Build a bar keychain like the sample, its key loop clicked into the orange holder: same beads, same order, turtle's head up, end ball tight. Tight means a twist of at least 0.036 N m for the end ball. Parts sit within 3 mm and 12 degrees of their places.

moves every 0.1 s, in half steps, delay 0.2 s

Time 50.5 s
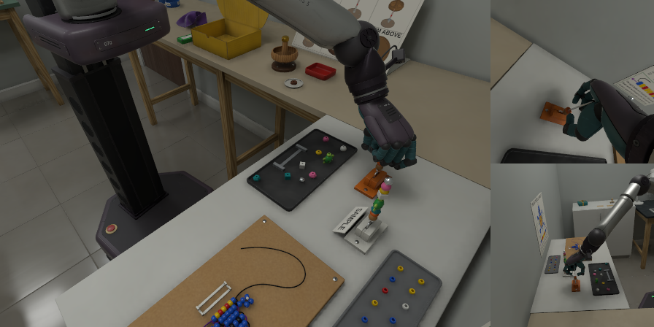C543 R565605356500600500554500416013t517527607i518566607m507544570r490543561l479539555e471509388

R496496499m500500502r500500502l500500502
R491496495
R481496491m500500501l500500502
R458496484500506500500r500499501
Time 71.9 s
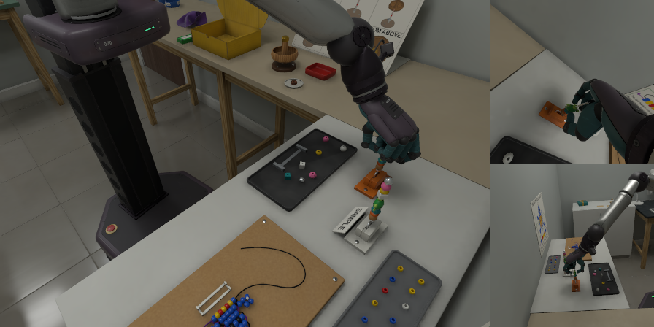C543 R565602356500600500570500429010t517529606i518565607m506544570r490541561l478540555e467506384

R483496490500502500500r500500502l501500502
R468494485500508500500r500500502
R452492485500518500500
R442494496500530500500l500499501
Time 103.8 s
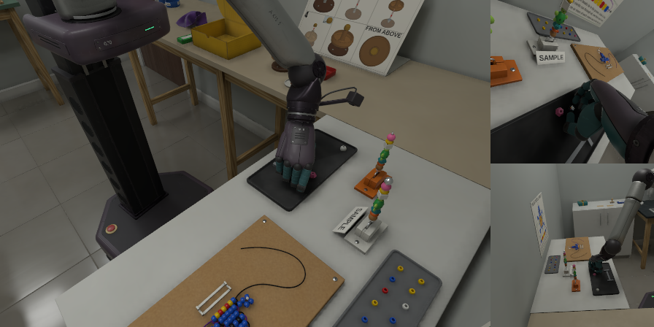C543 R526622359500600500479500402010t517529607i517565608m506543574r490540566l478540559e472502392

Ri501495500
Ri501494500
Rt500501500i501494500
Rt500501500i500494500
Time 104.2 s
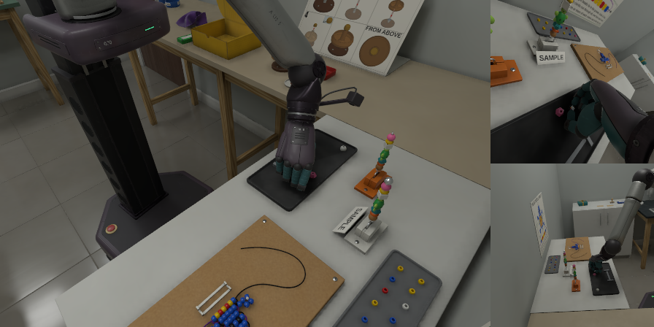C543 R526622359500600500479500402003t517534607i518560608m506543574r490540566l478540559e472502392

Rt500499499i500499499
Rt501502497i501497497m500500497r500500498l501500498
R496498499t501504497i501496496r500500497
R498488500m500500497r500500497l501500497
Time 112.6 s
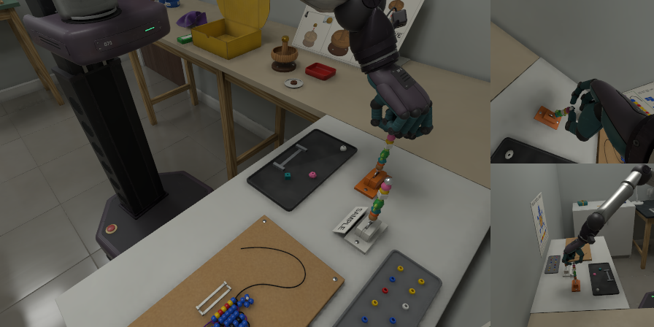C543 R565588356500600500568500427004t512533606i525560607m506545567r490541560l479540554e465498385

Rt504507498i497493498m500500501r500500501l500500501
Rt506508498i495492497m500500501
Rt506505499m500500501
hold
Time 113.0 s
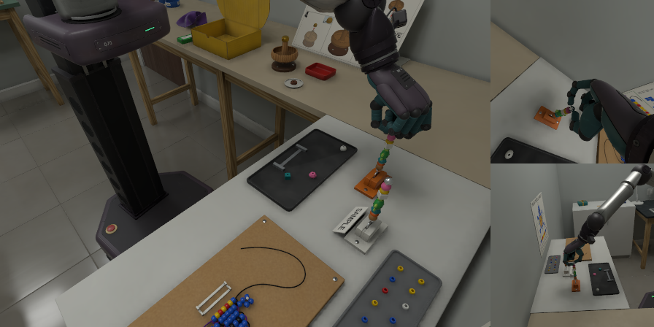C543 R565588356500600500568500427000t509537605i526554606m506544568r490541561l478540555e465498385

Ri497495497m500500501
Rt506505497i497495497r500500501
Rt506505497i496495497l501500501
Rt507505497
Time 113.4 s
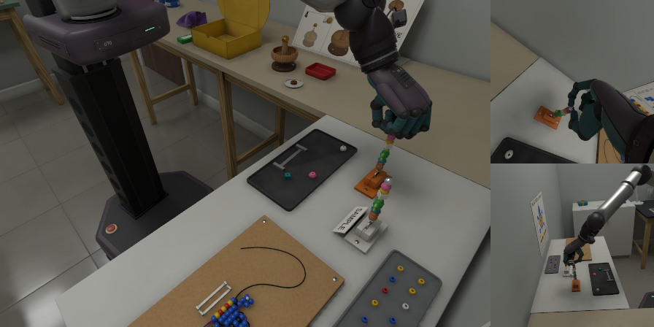C543 R565588356500600500568500427000t511536607i525554608m506544569r490541561l478540555e465498385

Ri497495496
Rt506507496
hold
Rt502499500i499501500
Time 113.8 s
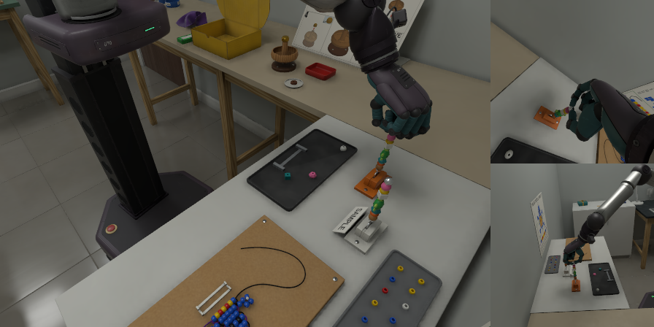C543 R565588356500600500568500427000t516535606i520556608m506544570r490541562l479540556e465498385

Rt502498500i499504500
Rt501498500i499505500
Rt498499500i502503500
Rt493500500i506501500
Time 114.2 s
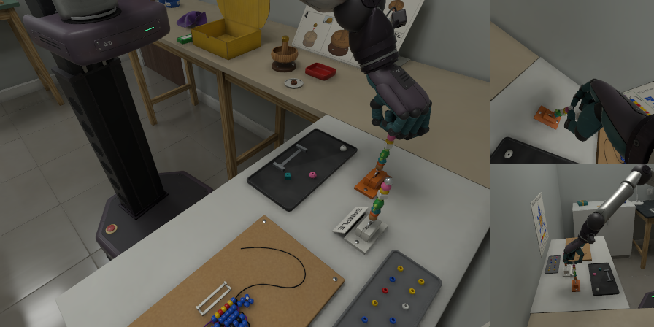C543 R565588356500600500568500427003t518533606i519558608m506544570r490541562l479540556e464498385

Rt490501500i509498500
Rt491502500i507497500
Rt496503499i503495499
Rt502506498i498493498
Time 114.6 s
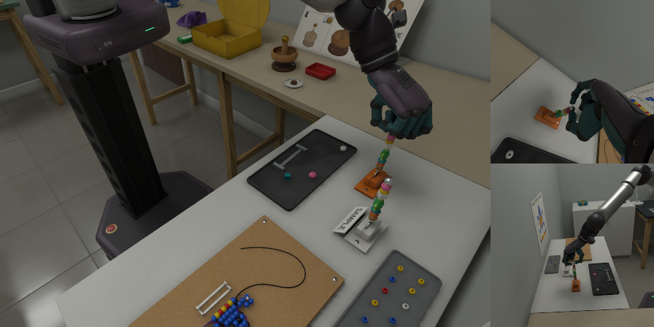C543 R565588356500600500568500427005t512533606i524560608m506544570r490541562l479540556e465498385

Rt505508498i495491497
Rt507506499
hold
hold
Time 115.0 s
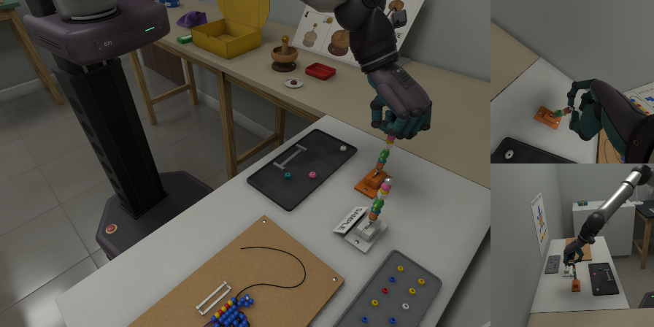C543 R565588356500600500568500427000t509537605i526554607m506544570r490541562l479540556e465498385

Rt505505497i496495497
Rt506505497
Ri496495496
Rt506506496i497495496
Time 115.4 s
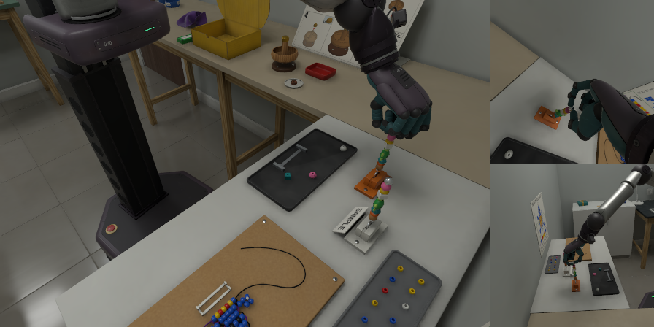C543 R565588356500600500568500427000t512536607i525554608m506544570r490541562l479540556e465498385

Rt506507496
hold
Rt502500500i499500500
Rt501499500i499503500
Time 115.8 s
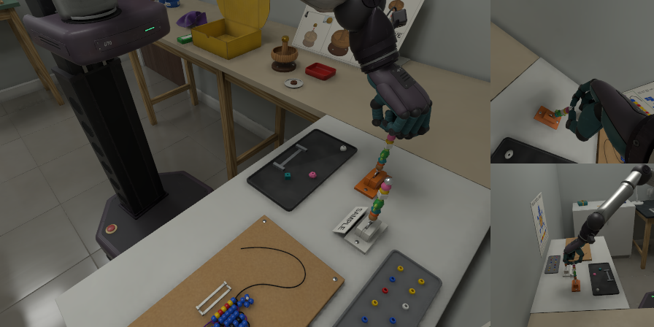C543 R565588356500600500568500427001t517535606i519556608m506544570r490541562l479540556e465498385

Rt501498500i499505500
Rt500498499i501504499
Rt496499500i505502500
Rt491501500i508498500
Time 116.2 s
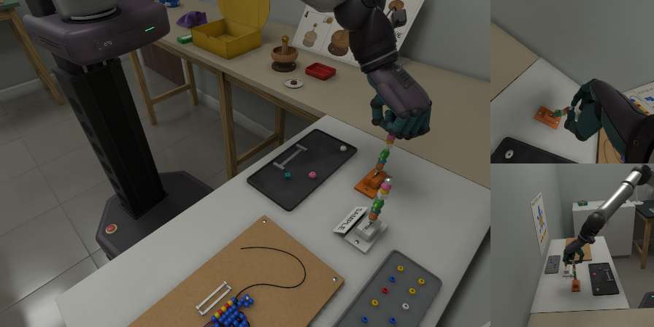C543 R565588356500600500568500427003t518533606i518559608m506544570r490541562l479540556e465498385

Rt490502500i508496500
Rt494503500i505496500
Rt500505499i500494499
Rt504507499i496492498
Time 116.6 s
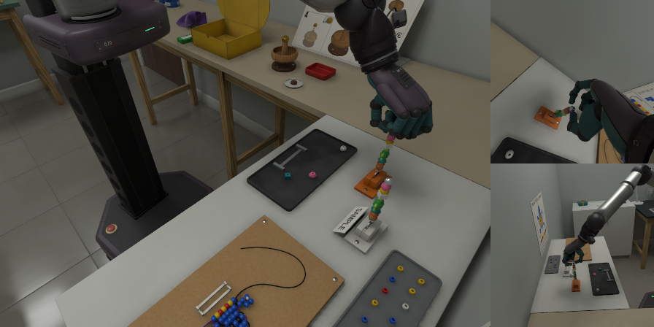C543 R565588356500600500568500427003t510533606i526559608m506544570r490541562l479540556e465498385

Rt506508498i495492497
Rt505505499
Rt506505498
Ri496496496
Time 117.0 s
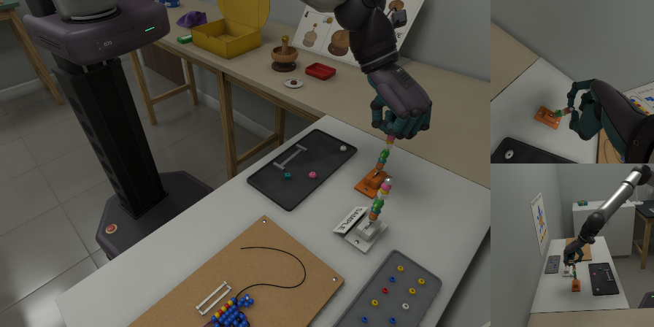C543 R565588356500600500568500427000t510537606i526553608m506544570r490541562l479540556e465498385

Rt506505497
Rt506505497
Rt506505496i497495496
Rt506506497
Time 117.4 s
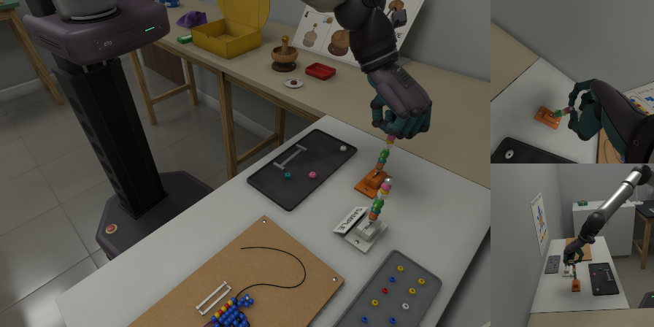C543 R565588356500600500568500427000t512536607i523555608m506544570r490541562l479540556e465498385

Rt506506497
Ri499494497
Rt502499500i498502500
Rt502498500i499505500
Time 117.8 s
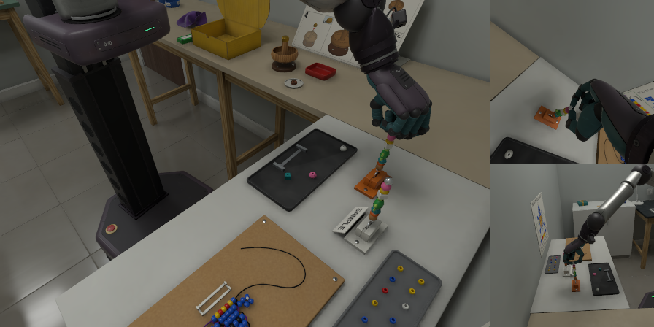C543 R565588355500600500568500427001t517535606i520556608m506544570r490541562l479540556e464498385

Rt500498500
Rt497499500i503503500
Rt492500500i507500500
Rt490502500i509497500
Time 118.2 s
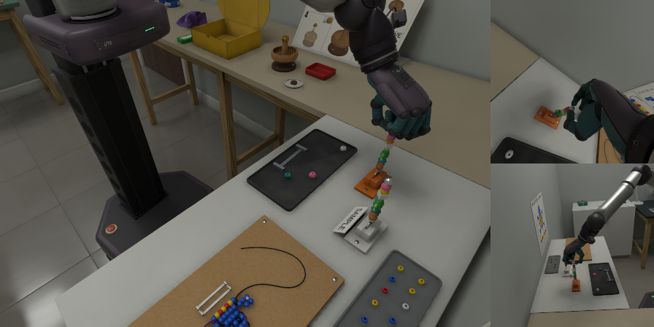C543 R565588356500600500568500427004t519533606i518560608m506544570r490541562l479540556e465498385

Rt492503500i506496500
Rt498504499i502495499
Rt503506499i498493498
Rt505508498i495492497
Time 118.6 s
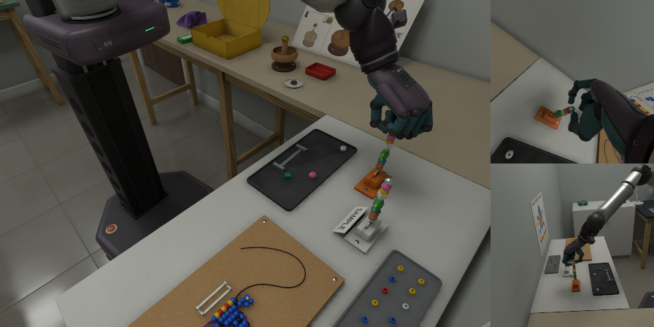C543 R565588356500600500568500427001t508534606i528558608m506544570r490541562l479540556e465498385

Rt506506499
hold
Rt506504497
Ri497495497
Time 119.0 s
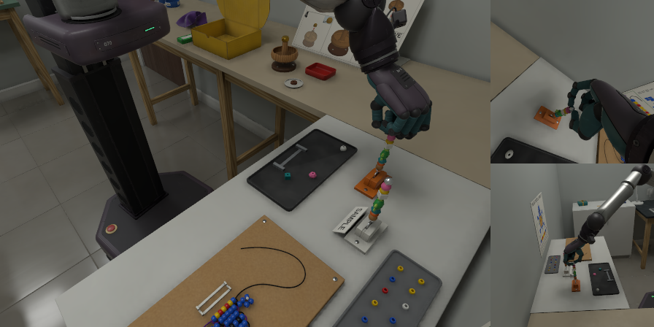C543 R565588356500600500568500427000t510537607i525554608m506544570r490541562l479540556e465498385

Rt506505496i496495496
Rt506506497
Rt506506497
Rt506507497i498494497
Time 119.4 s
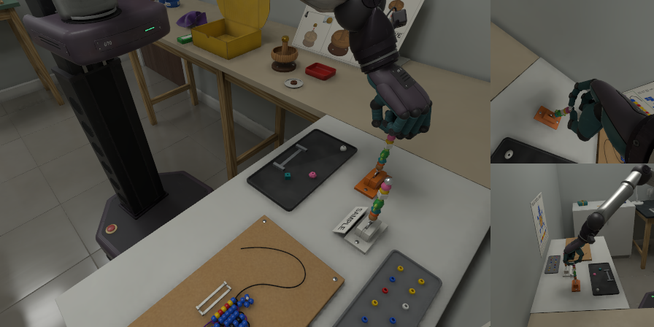C543 R565588356500600500568500427000t513535606i523555608m506544570r490541562l479540556e465498385

hold
Rt502499500i498501500
Rt502499499i500504499
Rt501498499i499505499
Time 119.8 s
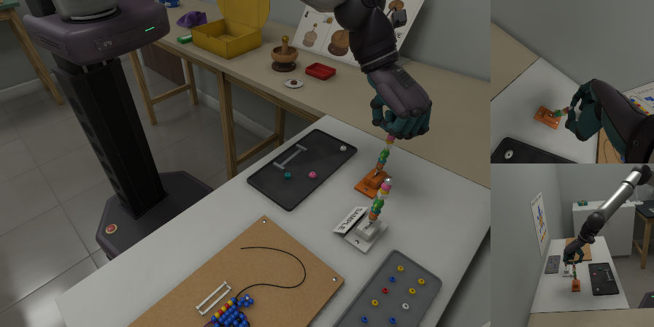C543 R565588355500600500568500427001t517534606i519556608m506544570r490541562l479540556e464498385

Rt499498499i502504499
Rt494499500i505501500
Rt491501500i509498500
Rt491503500i508496500
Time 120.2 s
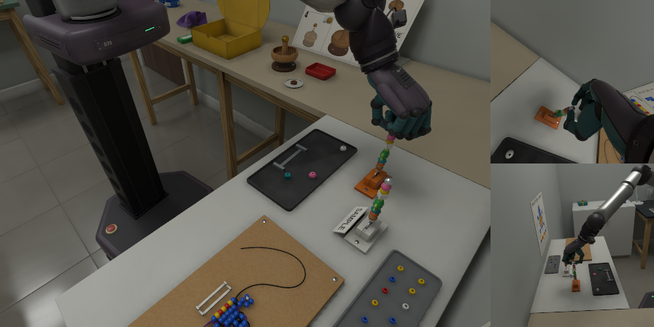C543 R565588356500600500568500427005t518532606i519561607m506544570r490541562l479540556e465498385

Rt495503500i504495500
Rt501506499i499494499
Rt505508499i496492498
Rt505508498i495492497
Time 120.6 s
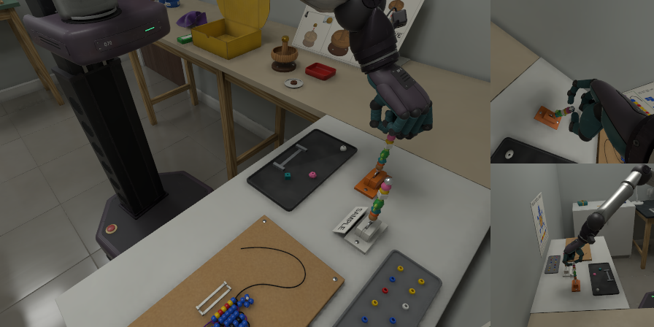C543 R565588356500600500568500427001t508535606i528557607m506544570r490541562l479540556e465498385

Rt505505499i496495498
Rt505505498
Rt506505497
Rt507505497
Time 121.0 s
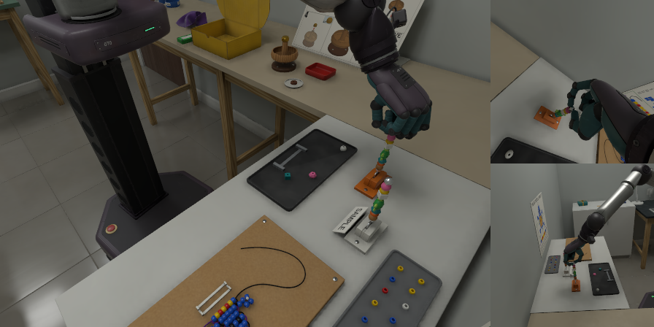C543 R565588356500600500568500427000t510537607i525554608m506544570r490541562l479540556e465498385

Ri497495496
Rt507506496i496495496
Ri496495496
hold
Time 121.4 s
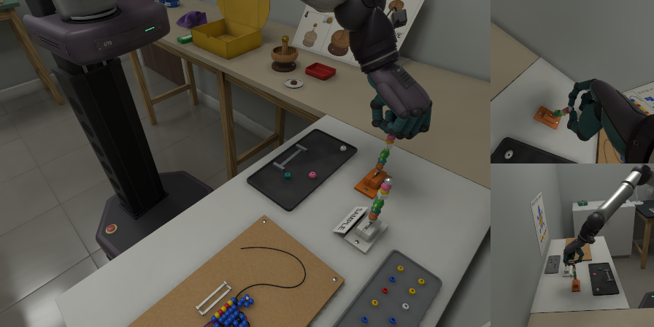C543 R565588356500600500568500427000t514535607i524555608m506544570r490541562l479540556e465498385

Rt504507497
Rt502499499i500502499
Rt501498499i499505499
Rt500498500i501505500
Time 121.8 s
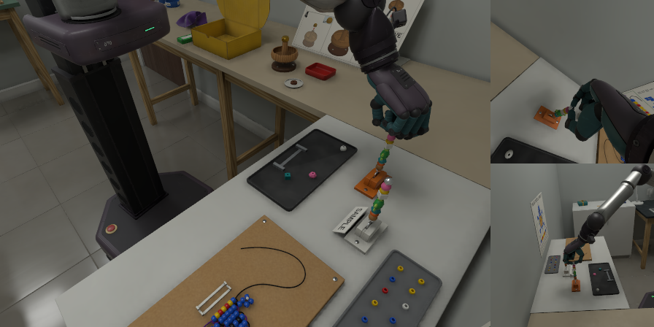C543 R565588356500600500568500427001t518535606i519556608m506544570r490541562l479540556e465498385

Rt496499500i504503500
Rt492500500i508499500
Rt490502500i508496500
Rt493503500
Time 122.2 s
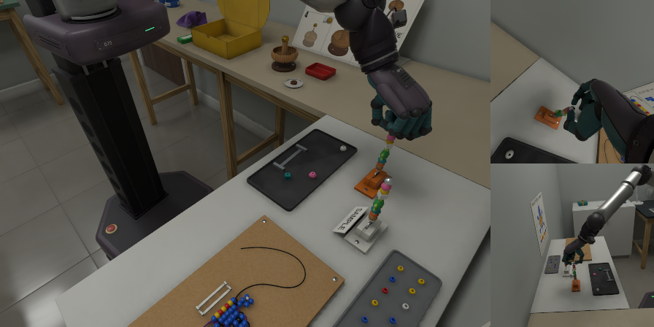C543 R565588356500600500568500427005t518532606i520561607m506544570r490541562l479540556e465498385

Rt498504500i500495499
Rt504507499i497493498
Rt506508498i495492497
Rt506505499
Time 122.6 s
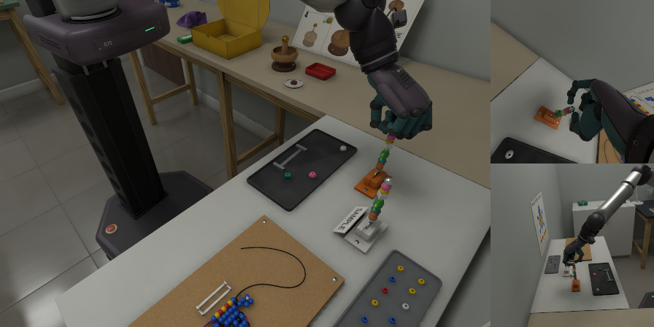C543 R565588356500600500568500427001t508535606i527557607m506544570r490541562l479540556e465498385

hold
Rt506505497i497495497
Ri497495497
Rt506505497i496495497
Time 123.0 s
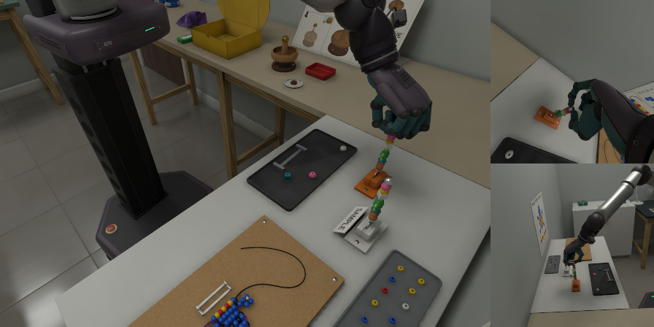C543 R565588356500600500568500427000t511536607i525554608m506544570r490541562l479540556e465498385

Rt506506497
Rt506506496i497495496
Rt505507496
Rt504507496
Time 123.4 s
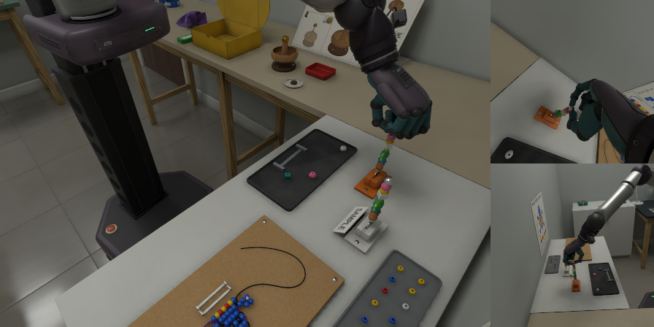C543 R565588356500600500568500427000t515535607i521556608m506544570r490541562l479540556e465498385

Rt502499500i499501500
Rt502498500i499504500
Rt501498500i499505500
Rt498499500i503503500
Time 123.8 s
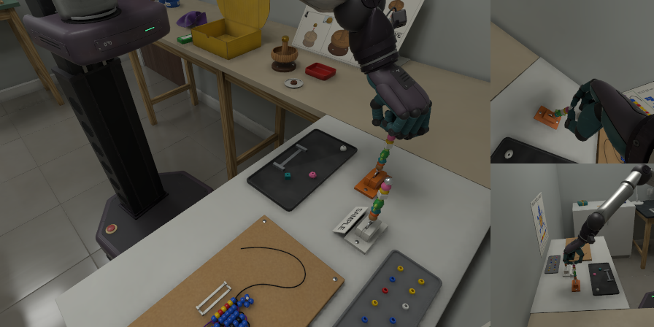C543 R565588356500600500568500427002t518534606i519557608m506544570r490541562l479540556e464498385

Rt493500500i506500500
Rt490501500i509497500
Rt491502500
Rt496503499i503496499
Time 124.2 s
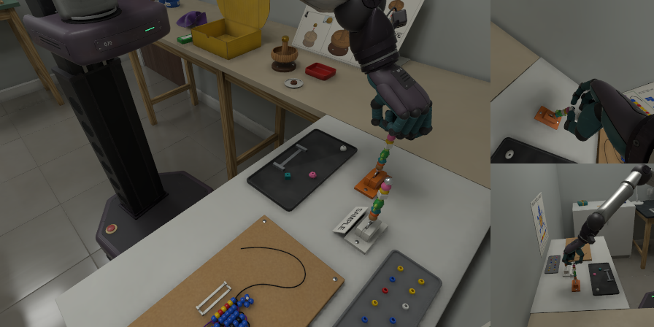C543 R565588356500600500568500427005t516532606i522561608m506544570r490541562l479540556e465498385

Rt502506499i498494498
Rt505508498i495491497
Rt506506499
hold
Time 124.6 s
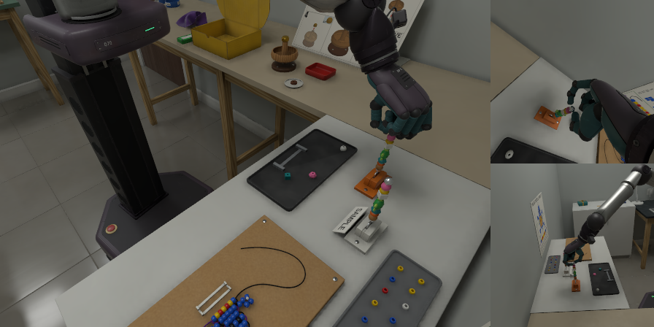C543 R565588356500600500568500427000t509536606i527556607m506544570r490541562l479540556e465498385

Rt506505498
Rt506505497i496495497
Rt506505497
Rt506505496i496495496
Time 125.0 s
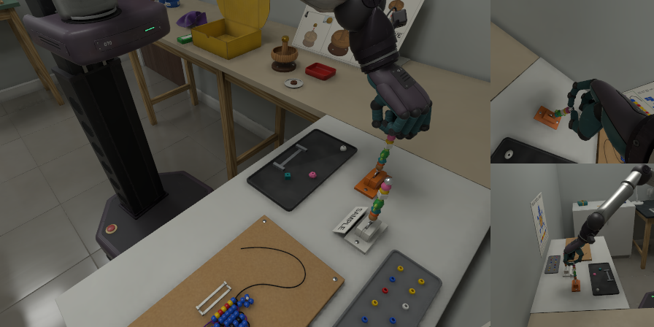C543 R565588356500600500568500427000t511537607i525554608m506544570r490541562l479540556e465498385

Rt506506496i497495496
Rt506507496
Rt505507497
Rt502500500i499500500
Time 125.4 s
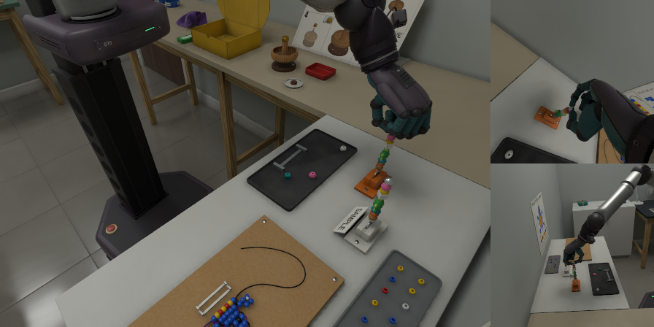C543 R565588356500600500568500427000t515535606i521556608m506544570r490541562l479540556e465498385

Rt502499499i499503499
Rt502498499i499505499
Rt500498499i501504499
Rt495499500i505502500
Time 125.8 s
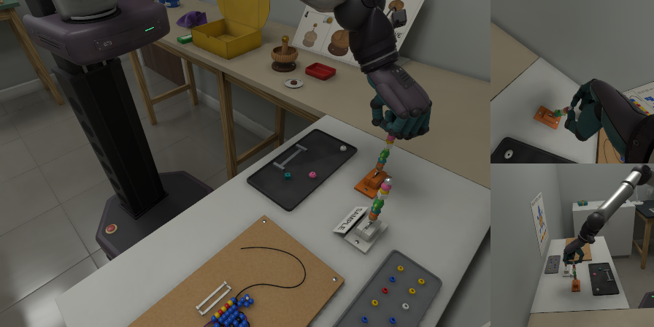C543 R565588356500600500568500427002t518534606i519557608m506544570r490541562l479540556e464498385

Rt491501500i508498500
Rt490502501i508496501
Rt494503500i504496500
Rt500505499i500495499
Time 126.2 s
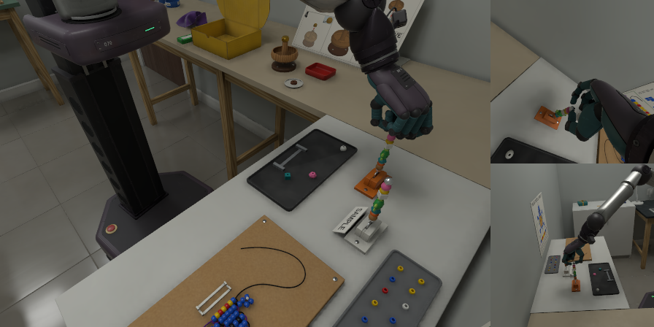C543 R565588356500600500568500427004t512533606i525560607m506544570r490541562l479540556e465498385

Rt504507498i496492497
Rt505508498i495492497
Rt505505499
Rt506505498
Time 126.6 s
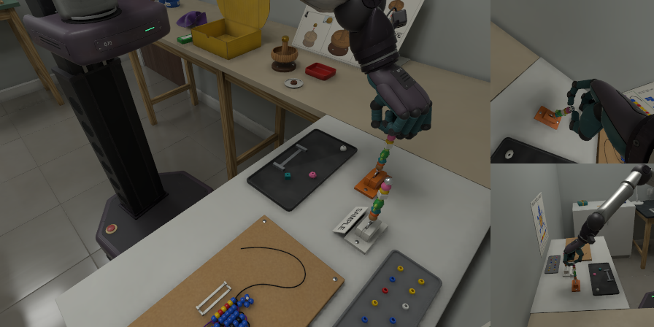C543 R565588356500600500568500427000t510537605i526554606m506544570r490541562l479540556e465498385

Ri497495497
Rt506505497
Rt506505497i496495497
Rt506506496
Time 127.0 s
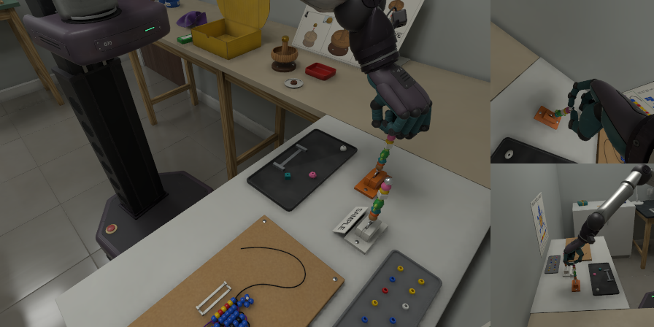C543 R565588356500600500568500427000t512536607i525554608m506544570r490541562l479540556e465498385

Rt506506496i496495496
Rt505507496
hold
Rt502499500i500502500
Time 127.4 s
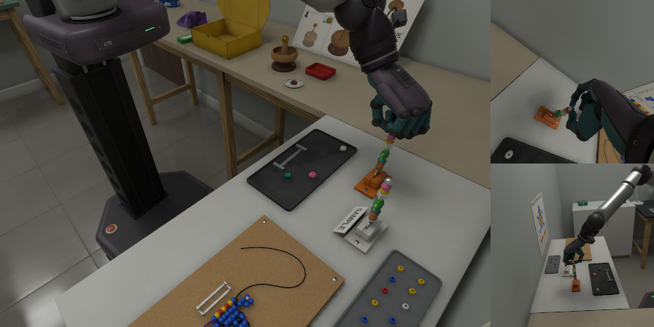C543 R565588356500600500568500427001t516535606i520556608m506544570r490541562l479540556e465498385

Rt502498499i500505499
Rt501498500
Rt497499500i503503500
Rt492500500i507500500
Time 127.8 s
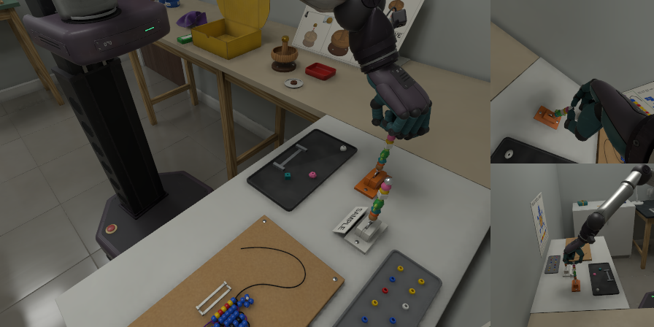C543 R565588356500600500568500427003t519533606i518558608m506544570r490541562l479540556e465498385

Rt490501500i509497500
Rt492502500i506496500
Rt497504500i501495500
Rt502507499i497493499
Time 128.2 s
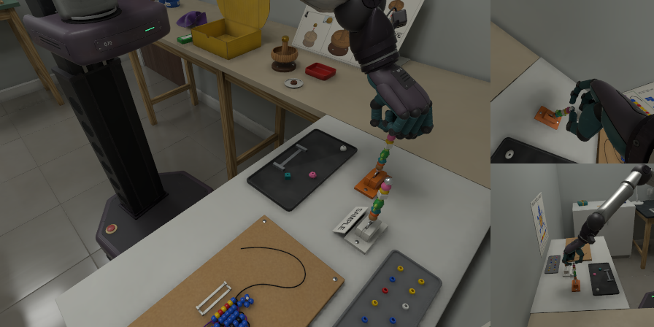C543 R565588356500600500568500427004t510533606i527559607m506544570r490541562l479540556e465498385

Rt505508498i495492497
Rt506506498
Rt506505498
hold
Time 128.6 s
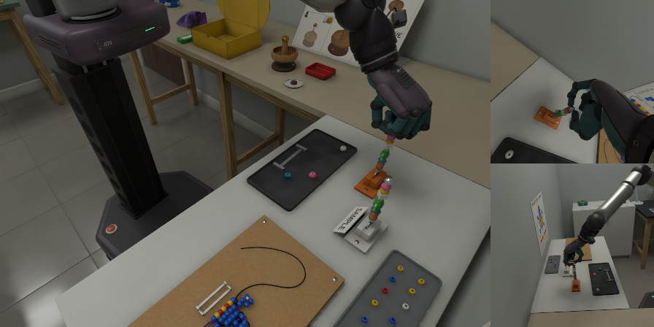C543 R565588356500600500568500427000t509537606i525554608m506544570r490541562l479540556e465498385

Rt506505497i497495497
Rt506505497i496495497
Rt506505496
Rt506506496i497495496
